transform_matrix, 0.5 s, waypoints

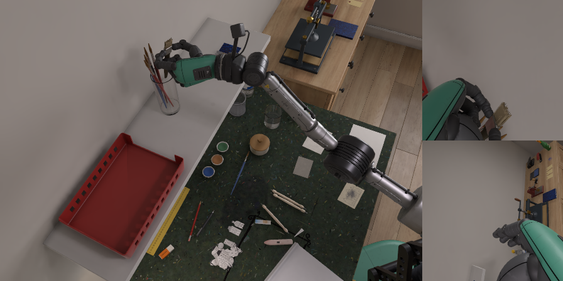R 361 -165 876, 45 89 7, 84 -40 -37, 96, tips 15 -12 123, 21 106 124, 4 106 125, -13 107 122, -28 104 102. L 576 736 835, 92 37 -12, 38 -93 -1, 8, tips 17 -31 107, 18 -61 108, 7 -45 63, -10 -44 55, -22 -42 50. Camera -86 799 1464, 52 -11 -85, -31 -95 -6
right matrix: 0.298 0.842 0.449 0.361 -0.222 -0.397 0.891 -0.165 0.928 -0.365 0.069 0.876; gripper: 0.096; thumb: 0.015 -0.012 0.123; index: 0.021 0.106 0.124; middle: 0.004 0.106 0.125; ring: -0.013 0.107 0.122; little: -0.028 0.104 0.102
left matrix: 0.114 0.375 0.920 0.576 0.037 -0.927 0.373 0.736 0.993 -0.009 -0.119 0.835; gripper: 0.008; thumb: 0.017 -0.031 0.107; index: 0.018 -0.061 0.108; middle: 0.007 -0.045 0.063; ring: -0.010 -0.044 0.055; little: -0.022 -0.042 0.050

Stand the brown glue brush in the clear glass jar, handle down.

right matrix: 0.298 0.842 0.449 0.360 -0.223 -0.396 0.891 -0.165 0.928 -0.365 0.069 0.877
left matrix: 0.261 0.374 0.890 0.599 0.094 -0.927 0.362 0.750 0.961 -0.011 -0.277 0.768; gripper: 0.000; thumb: 0.017 -0.037 0.103; index: 0.020 -0.052 0.102; ring: -0.010 -0.043 0.055
